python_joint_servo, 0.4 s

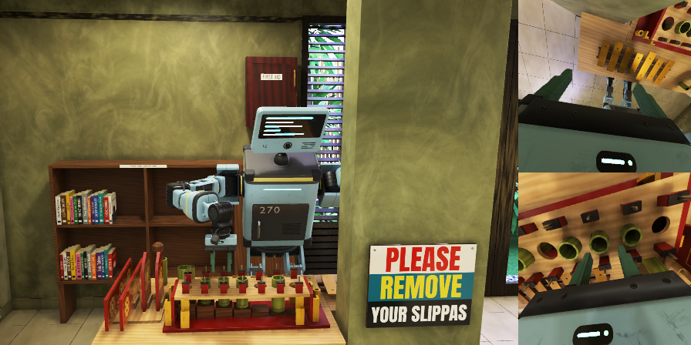R joints 120 41 -93 81 -88 88 -139, 590 -271 927, 0 0 -100, 0 -100 0, 46. L joints 158 47 -91 95 122 -115 55, 430 266 1233, 0 0 -100, 0 -100 0, 110. Torso joints 401. Base. Camera 2142 -248 1538, -98 7 -17, 7 100 1
right.servo_j([2.087, 0.715, -1.631, 1.422, -1.539, 1.542, -2.433])
right.gripper.move(0.046)
left.servo_j([2.756, 0.815, -1.586, 1.650, 2.137, -2.011, 0.964])
left.gripper.move(0.110)
torso.move(0.401)
base.move(0.000, 0.000, 0.000)

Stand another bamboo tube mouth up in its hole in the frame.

right.servo_j([2.115, 0.993, -1.606, 1.702, -1.527, 1.591, -2.431])
right.gripper.move(0.074)
